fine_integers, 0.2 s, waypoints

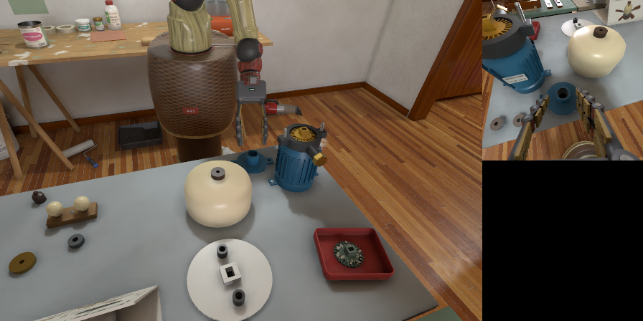R 440 221 74, 64 4 -76, 6 -100 1, 60. Base. Camera 1147 142 583, -76 5 -64, 4 100 3
43962,22104,7369,-29337,-937,-10736,5997,0,0,0

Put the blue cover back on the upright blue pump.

44552,22052,6632,-29333,-937,-10739,5397,7,-4,0
